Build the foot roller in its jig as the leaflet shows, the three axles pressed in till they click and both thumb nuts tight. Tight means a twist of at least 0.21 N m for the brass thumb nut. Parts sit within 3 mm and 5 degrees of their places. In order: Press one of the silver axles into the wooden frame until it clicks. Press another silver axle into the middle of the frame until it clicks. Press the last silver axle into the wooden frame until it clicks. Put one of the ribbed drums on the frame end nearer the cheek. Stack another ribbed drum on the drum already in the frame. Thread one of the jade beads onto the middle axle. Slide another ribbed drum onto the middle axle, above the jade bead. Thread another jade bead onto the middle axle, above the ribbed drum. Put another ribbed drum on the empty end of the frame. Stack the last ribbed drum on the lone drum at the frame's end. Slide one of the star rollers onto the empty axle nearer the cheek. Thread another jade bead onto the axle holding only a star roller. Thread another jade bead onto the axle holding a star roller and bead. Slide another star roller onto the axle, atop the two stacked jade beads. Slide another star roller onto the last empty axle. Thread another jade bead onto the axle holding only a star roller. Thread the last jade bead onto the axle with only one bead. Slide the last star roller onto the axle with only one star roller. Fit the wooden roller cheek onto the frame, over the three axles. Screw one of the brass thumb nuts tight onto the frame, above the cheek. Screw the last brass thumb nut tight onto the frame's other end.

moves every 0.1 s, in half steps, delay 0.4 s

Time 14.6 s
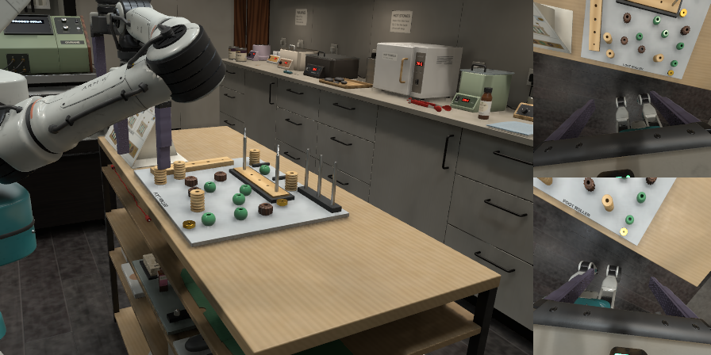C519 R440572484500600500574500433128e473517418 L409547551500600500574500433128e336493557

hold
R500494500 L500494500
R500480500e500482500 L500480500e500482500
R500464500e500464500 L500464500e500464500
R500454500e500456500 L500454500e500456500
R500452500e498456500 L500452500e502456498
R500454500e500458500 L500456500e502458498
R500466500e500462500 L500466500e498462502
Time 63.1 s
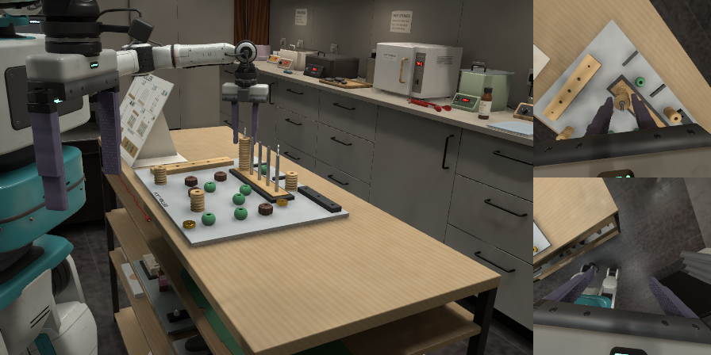C519 R441557404500600500482500402128e403502340 L485591608500600500599500487043e412534599

L455516424e457502509
L456542426e457504507
L461558433e460502506
L464566434e464500504
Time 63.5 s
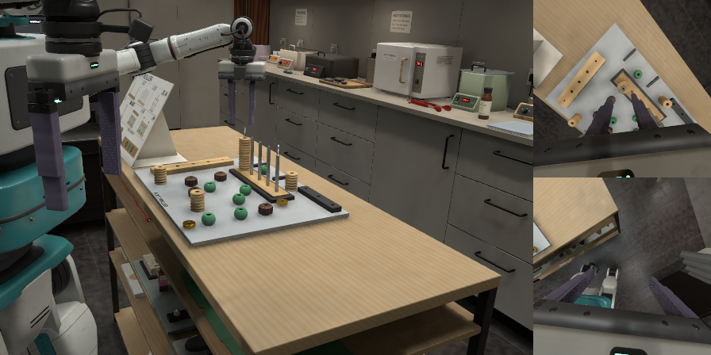C519 R441557404500600500482500402128e403502340 L481577600501600501599499487043e408533600

L464570436
L464568438
L465562442
L474550452
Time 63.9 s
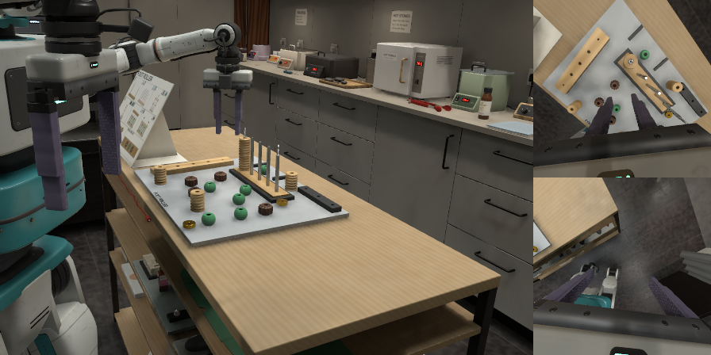C519 R441557404500600500482500402128e403502341 L473584587500600501599500487043e401533600

L481536467
L490520484
hold
hold
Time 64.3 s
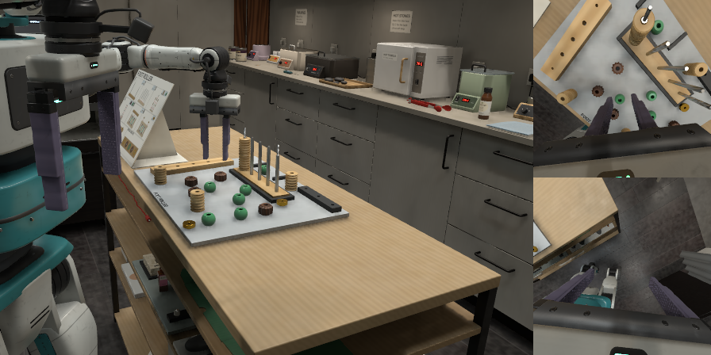C519 R441557404500600500482500402128e403502340 L465600572500600501599500487043e396532601

L500500500
hold
hold
L500522500
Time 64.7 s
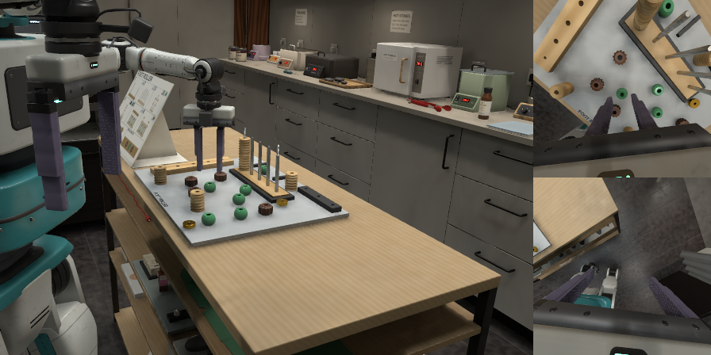C519 R441557404500600500482500402128e403502340 L463604569500600500599500487043e395532601

L500544502
L500554502
L500554500
L500540500
L500522500
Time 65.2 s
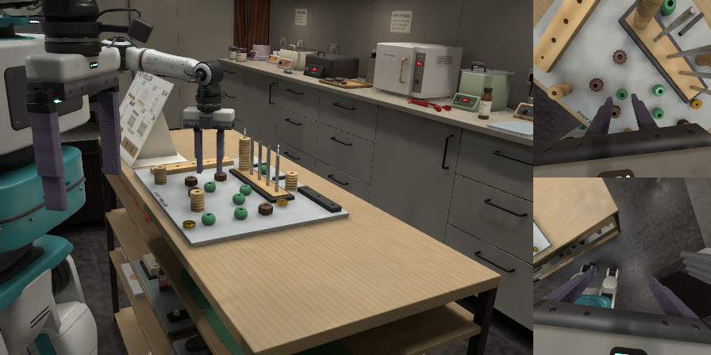C519 R441557404500600500482500402128e403502340 L463607569500600500599500487043e395532601

hold
hold
hold
L500500500500500500460
